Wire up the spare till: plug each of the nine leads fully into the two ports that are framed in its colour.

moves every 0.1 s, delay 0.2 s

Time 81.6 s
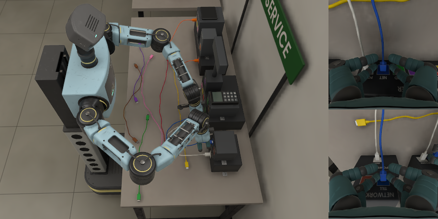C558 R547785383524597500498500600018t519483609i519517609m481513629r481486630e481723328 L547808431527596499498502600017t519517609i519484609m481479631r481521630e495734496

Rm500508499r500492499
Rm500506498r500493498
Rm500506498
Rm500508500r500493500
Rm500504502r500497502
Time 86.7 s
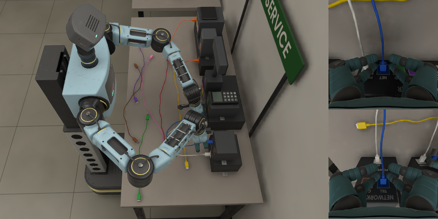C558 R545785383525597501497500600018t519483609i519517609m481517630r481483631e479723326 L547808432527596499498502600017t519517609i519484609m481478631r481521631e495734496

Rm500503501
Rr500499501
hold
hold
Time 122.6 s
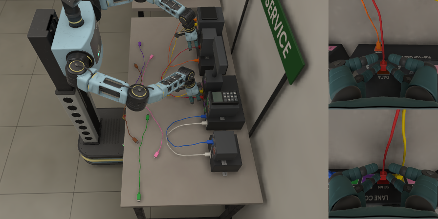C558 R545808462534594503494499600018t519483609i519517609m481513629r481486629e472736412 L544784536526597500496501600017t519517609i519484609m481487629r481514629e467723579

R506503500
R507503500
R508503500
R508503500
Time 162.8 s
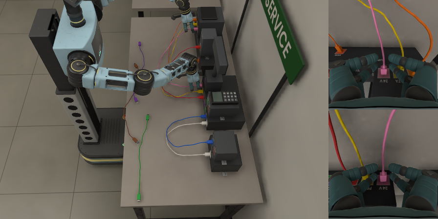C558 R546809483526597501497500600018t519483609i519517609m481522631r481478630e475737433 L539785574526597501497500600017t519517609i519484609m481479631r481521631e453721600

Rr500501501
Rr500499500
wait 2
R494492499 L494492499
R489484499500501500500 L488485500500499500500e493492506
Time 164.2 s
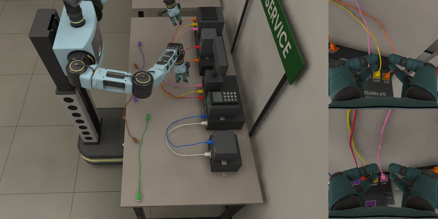C558 R522796489526596494524500597018t519483609i519517609m481521631r481479631e476729424 L513777582524596512456500590017t519517609i519484609m481479631r481521631e433718614

R427500522500530501500 L440498523500462501500
R426500522500530501500e501507525 L441498524500462501500
R426500522500530501500 L441497525500462501500
R427500521500530500500 L442497525500462501500
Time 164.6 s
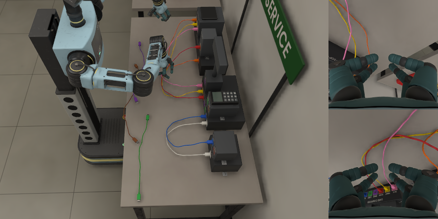C558 R498796496522596486555500583018t519483609i519517609m481521631r481479631e476731429 L493776591517596520421501562017t519517609i519484609m481479631r481521631e417721619

R427501521500530501500 L443497525500462501500
R430500520500529501500e496508535 L445498525500463501500
R437500518500526501500e496501533 L449498524500466501500
R446499514500522500500e495499531 L456498522500471501500
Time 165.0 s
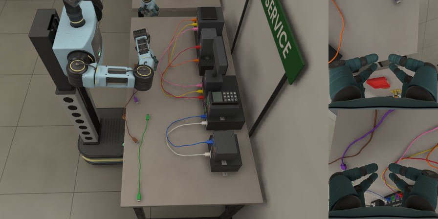C558 R473796504516597479580500559018t519483609i519517609m481521631r481479631e475735440 L473775600507597525403501523017t519517609i519484609m481479631r481521631e401725620

R459500510500516500500e496496524 L465498517500479501500
R471500506500510501500e497492519 L475499511501486501500
R484500503500505501500e499491511 L485499506501492501500
L493499502
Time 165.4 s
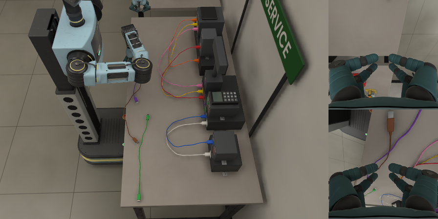C558 R458796508511596476591499541018t519483609i519517609m481521631r481479631e474734448 L460775606500597525400501495017t519517609i519484609m481479631r481521631e389727618

hold
hold
B500499500
B500492500
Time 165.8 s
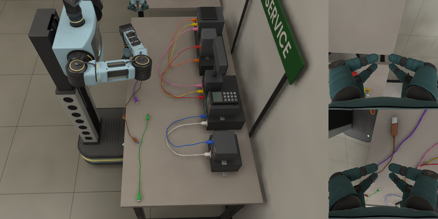C558 R456796509510596476592500539018t519483609i519517609m481521631r481479631e474732450 L459775607498597526400500491017t519517609i519484609m481479631r481521631e388727618

B500478500
B500461501
B500449501
B500442501
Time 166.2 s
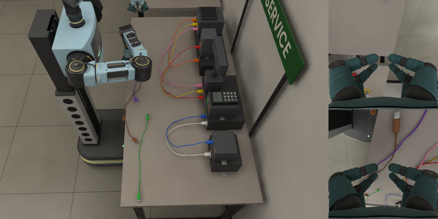C558 R456796505510596475592500539018t519483609i519517609m481521631r481479631e474732446 L459776603498597525400500491017t519517609i519484609m481479631r481521631e388727614

B500441500
B500445500
B500455500
B500469501
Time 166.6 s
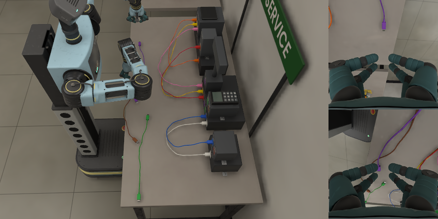C558 R457796479510597476592500539018t519483609i519517609m481521631r481479631e475732424 L460774578498596526400500491017t519517609i519484609m481479631r481521631e389727592

B500485500
hold
hold
hold
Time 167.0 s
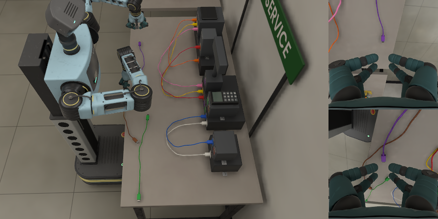C558 R457796468510597476592500539018t519483609i519517609m481521631r481479631e475732410 L460774567498596526400500491017t519517609i519484609m481479631r481521631e389727578

hold
hold
hold
hold
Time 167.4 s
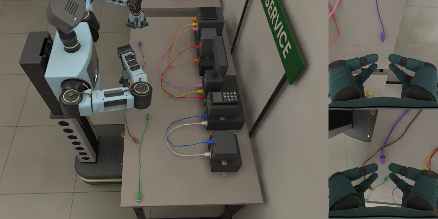C558 R457796470510596476592500539018t519483609i519517609m481521631r481479631e475732411 L460775568498597526400500491017t519517609i519484609m481479631r481521631e389727578

hold
R499500500 L499507500
R499501498 L499515498
R499502497 L499528497
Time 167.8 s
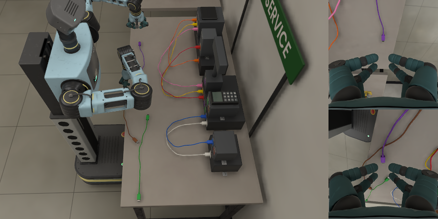C558 R457796469510596476592500539018t519483609i519517609m481521631r481479631e475732410 L460775568498597526400500491017t519517609i519484609m481479631r481521631e389727578

R499502497 L499537497
R499502498 L499543498
R499502499 L499542499
R499502499 L499534499
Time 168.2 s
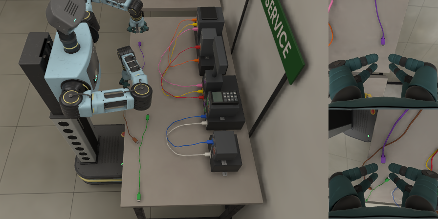C558 R457797469510597476592500539018t519483609i519517609m481521631r481479631e475733410 L460787568497597526400500491017t519517609i519484609m481479631r481521631e389726578

L499524499
L499512498
hold
L499500499
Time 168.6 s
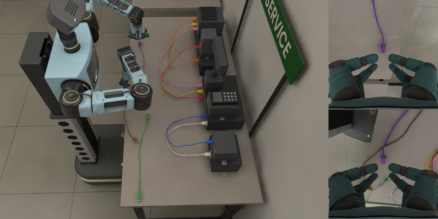C558 R457797469510597476592500539018t519483609i519517609m481521631r481479631e475733410 L460797568498597526400500491017t519517609i519484609m481479631r481521631e391726579

hold
hold
R500500499
R500502499 L499501499
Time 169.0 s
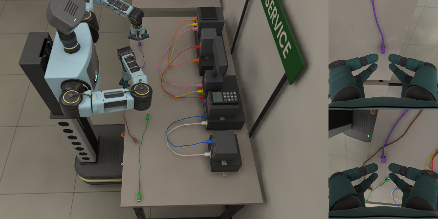C558 R457797469510597476592500539018t519483609i519517609m481521631r481479631e475733410 L460797568498597526400500491017t519517609i519484609m481479631r481521631e391726579

R499510498 L499509498500501500500
R499520498 L500519498
R499529499500499500500 L500528498e512503501
R499533499501498500500 L500533498500501500500
R499531499 L500531498
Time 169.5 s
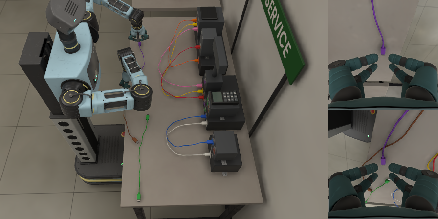C558 R457801468510596476592500539018t519483609i519517609m481521631r481479631e475736410 L460801567498597526400500492017t519517609i519484609m481479631r481521631e393726579

R499527498 L499527498
R499520499 L499519498
R499515499 L499513499
L499507499
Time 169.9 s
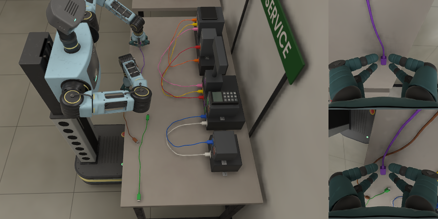C558 R458812468511597476591500541018t519483609i519517609m481521631r481479631e474740411 L460812567498597526400500493017t519517609i519484609m481479631r481521631e398726580

hold
hold
hold
Rm500493500r500508500
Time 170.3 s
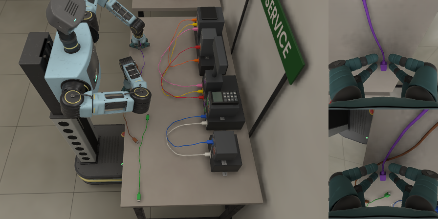C558 R458815469511597477591500541018t519483609i519517609m481521631r481479631e473741411 L460815567498597526400500493017t519517609i519484609m481479631r481521631e399726580

Rm500485495r500515495
Rm500485495r500515495
Rm500485494r500515494
Rm500486494r500514494
hold
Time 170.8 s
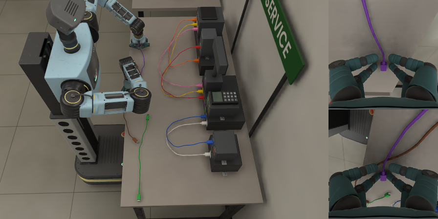C558 R458815469511597477591500541018t519483609i519517609m481514630r481487630e473741411 L460815567498597526400500493017t519517609i519484609m481479631r481521631e399726580

Rm500486494
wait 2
Lm500509500r500490499
Lm500515495r500485495
Lm500515495r500485495
Lm500514494r500485494
Lm500514494r500486494
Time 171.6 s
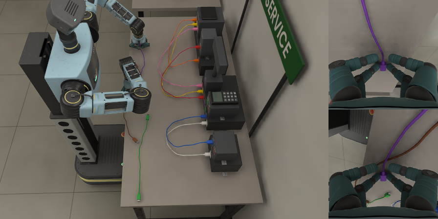C558 R458815469511597477591500541018t519483609i519517609m481514630r481487630e473741411 L460815567498597526400500493017t519517609i519484609m481486630r481514630e399726580

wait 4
R499493499 L499490499
R499486499 L499480499
R499475500 L499464497
R499467501 L499452496
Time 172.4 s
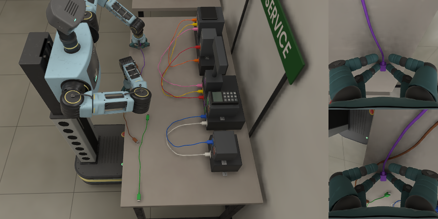C558 R457813469511597477591500541018t519483609i519517609m481514630r481487630e474740411 L460812567498597526400500493017t519517609i519484609m481486629r481513630e397726580

R499458504e504479503 L499439493e481503496
R499453506 L499432492
R499454507 L499433492
R499460506499500500500 L499442493
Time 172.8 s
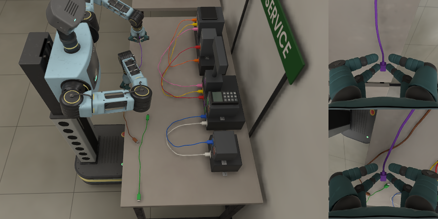C558 R457800470511597477591500541018t519483609i519517609m481514630r481487630e475734411 L460794565499597526400501493017t519517609i519484609m481486629r481513630e391727579

R499470505e500484507 L499456494
R499479503e500484506 L499469495
R499488501 L499482497
R499494500
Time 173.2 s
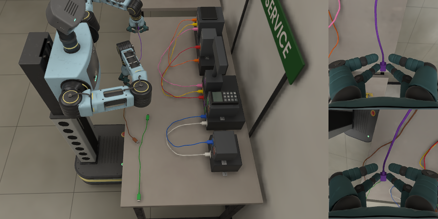C558 R457789472511597476591500541018t519483609i519517609m481514630r481487630e475728412 L460777563499597526400501493017t519517609i519484609m481486629r481513630e390727579

hold
hold
L499499499
B501499500
B506493500
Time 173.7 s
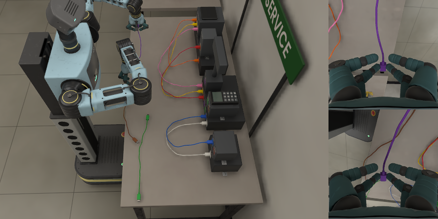C558 R457787472511597476591500541018t519483609i519517609m481514630r481487630e475727413 L460775563498597526400500493017t519517609i519484609m481486629r481513630e391727579

B514482500
B520473500
B520473499
B513483499
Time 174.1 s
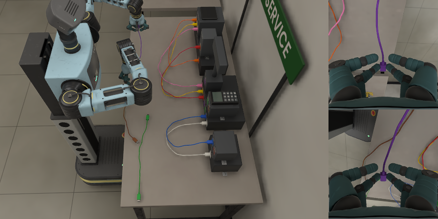C558 R460787469511596476591500541018t519483609i519517609m481514630r481487630e480727407 L463775560499597525400500493017t519517609i519484609m481486629r481513630e396727573

hold
hold
hold
hold
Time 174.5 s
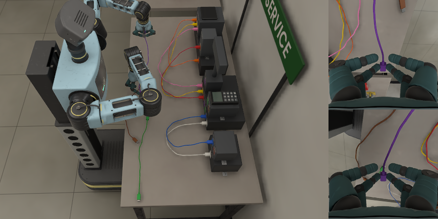C558 R467787460510597477591500541018t519483609i519517609m481514630r481487630e483727403 L470775551498596526400500493017t519517609i519484609m481486629r481513630e399727568

hold
hold
hold
hold
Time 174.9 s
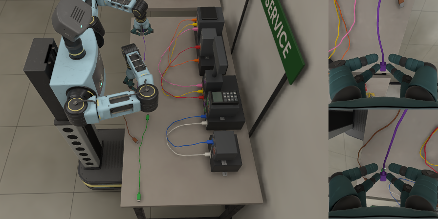C558 R466787462511597476591500541018t519483609i519517609m481514630r481487630e483727402 L469775553498597526400500493017t519517609i519484609m481486629r481513630e400727569

R505500500500496500500 L501499495500504500500
R516500497500491500500 L508499487500508500500
R532501493500484500500 L517499476500514500500
R543502491500478500500 L524499468500519500500
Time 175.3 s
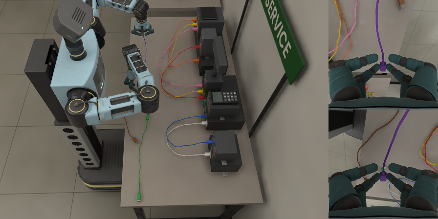C558 R466787462511597476590500543018t519483609i519517609m481514630r481487630e484727402 L469775553499597526400500495017t519517609i519484609m481486629r481513630e401726569

R555502490500472500500 L530499461500525500500
R563502489500467499500 L535499456500530499500
R569503488501464499500e505490472 L538499452500533499500
R571504486501463499500 L540499450499535499500
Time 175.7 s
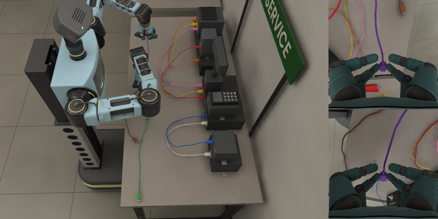C558 R482788460516597480576501565018t519483609i519517609m481514630r481487630e485725395 L478775542504597526402499518017t519517609i519484609m481486629r481513630e414723570

R572507486501463499500 L541499449499535500500
R570512486500463499500 L541499450499535500500e553487486
R564521487500465499500 L541499452499534500500e551489483
R557529488500467499500 L540499455499533499500e546491481
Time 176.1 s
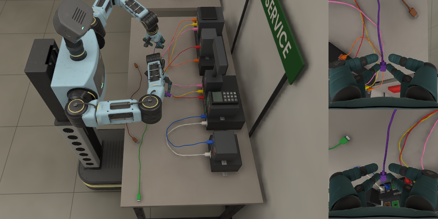C558 R507790456523597489542500591018t519483609i519517609m481514630r481487630e486724386 L492775525514597522417500556017t519517609i519484609m481486629r481513630e433720568

R547535491501472499500 L536499460499529499500e539493481
R538535494501478499500 L530500465499525499500
R528529496501486499500 L523499474500518499500
R519520498 L516499481500512499500
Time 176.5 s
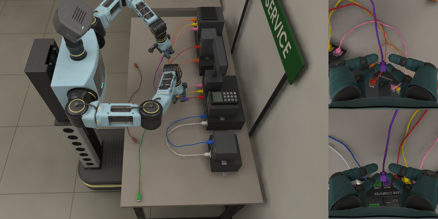C558 R525798453525597497509501600018t519483609i519517609m481514630r481487630e486727384 L504775512520597516440499580017t519517609i519484609m481486629r481513630e445718563

R510511500
L503499495
hold
hold
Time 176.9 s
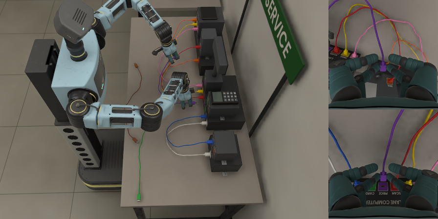C558 R533807452526597501497500600018t519483609i519517609m481514630r481487630e485733386 L511775504523597512455500589017t519517609i519484609m481486629r481513630e452716558

hold
R506500498
R512500498500499499500
R519500498
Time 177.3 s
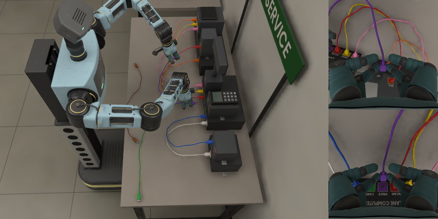C558 R533807452526597501497500600018t519483609i519517609m481514630r481487630e485733386 L511775504523597512455500589017t519517609i519484609m481486629r481513630e452716558

R520500498501498499500
R517500498
R512500498
R508499499
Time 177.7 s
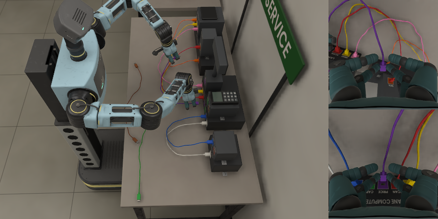C558 R540808452526596502495500600018t519483609i519517609m481514630r481487630e485734388 L511775504523597512455500589017t519517609i519484609m481486629r481513630e452717558

R505499500
R504499500
R503499499
R502499499
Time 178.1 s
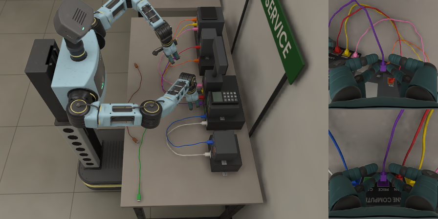C558 R543808452527596502495499600018t519483609i519517609m481514630r481487630e485735390 L511775504523597512455500589017t519517609i519484609m481486629r481513630e452716558

hold
hold
hold
R501500499
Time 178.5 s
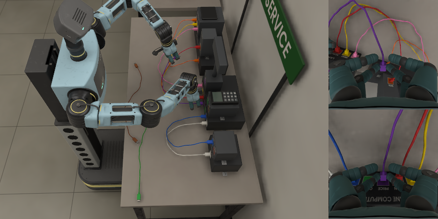C558 R544808452527596502495499600018t519483609i519517609m481514630r481487630e485735391 L511775504523597512455500589017t519517609i519484609m481486629r481513630e452716558

R502500499
R503500499
R504500499
R504501499
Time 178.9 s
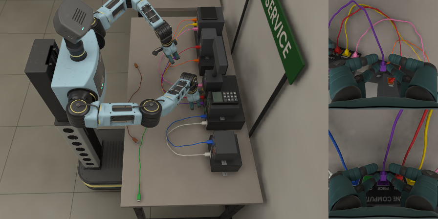C558 R544808452527596502495499600018t519483609i519517609m481514630r481487630e485735391 L511775504523597512455500589017t519517609i519484609m481486629r481513630e452716558

R505501499
R505501498
R506501498
R506502498
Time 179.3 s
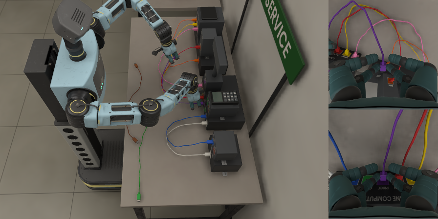C558 R545808452527596502495499600018t519483609i519517609m481513629r481487630e484735392 L511775504523597512455500589017t519517609i519484609m481486629r481513630e452717558

R507502499
R507502499
hold
R507502498
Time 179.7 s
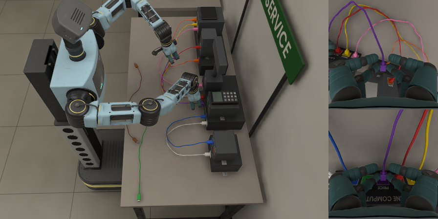C558 R545808452527596502495499600018t519483609i519517609m481513629r481487630e484736393 L511775504523597512455500589017t519517609i519484609m481486629r481513630e452717558

hold
hold
hold
hold
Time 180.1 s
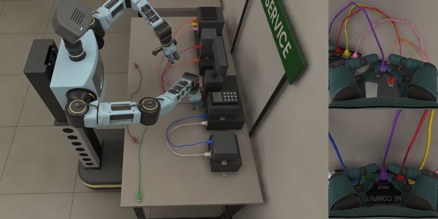C558 R547809452527596502495499600018t519483609i519517609m481513629r481486630e484736394 L512775504523597512455500589017t519517609i519484609m481486629r481513630e452717558

hold
R501500499e500497504
R499500499
hold
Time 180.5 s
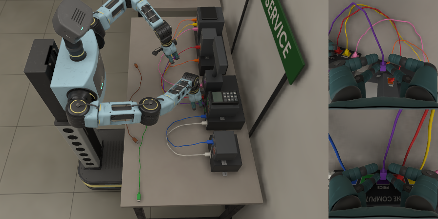C558 R547808452527596502495499600018t519483609i519517609m481513629r481486630e484736394 L511775504523597512455500589017t519517609i519484609m481486629r481513630e452716558

hold
hold
hold
Rm500508500r500492500
R500500499m500507499r500493499
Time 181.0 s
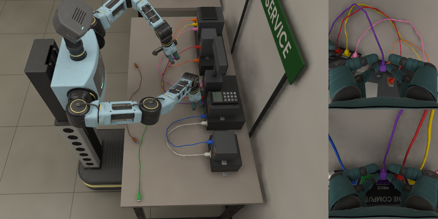C558 R546808452527596502495499600018t519483609i519517609m481513629r481486630e484735394 L511775504523597512455500589017t519517609i519484609m481486629r481513630e452716558

Rm500506498r500494498
Rm500507499r500493499
Rm500503501r500497501
Rm500501502r500499502
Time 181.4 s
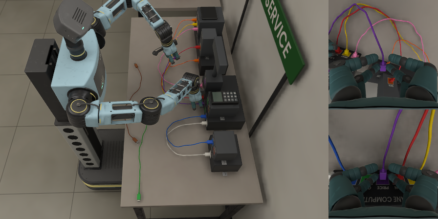C558 R547809452527596502495499600018t519483609i519517609m481520628r481480628e484735394 L512775504523597512455500589017t519517609i519484609m481486629r481513630e452716558

Rm500497502r500501502
Rm500494502
Rm500498502
Rm500501501
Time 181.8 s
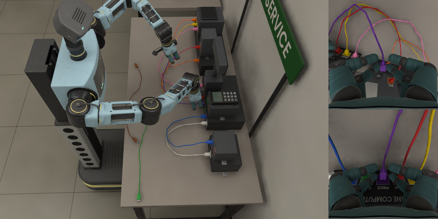C558 R547809452527596502495499600018t519483609i519517609m481519630r481479630e484735394 L511775504523597512455500589017t519517609i519484609m481486629r481513630e452716558

Rm500503500
Rm500503500
hold
R498499499
R492500499m500502500
R486501499499501500500
R483501498m500503501
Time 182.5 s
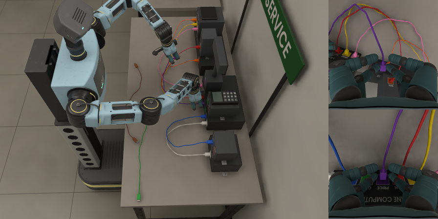C558 R547809452527596502495499600018t519483609i519517609m481520631r481479631e484735393 L511775504523597512455500589017t519517609i519484609m481486629r481513630e452716558

R483501498m500504501
R488500498500501501500m500502501
Rm500499500
hold
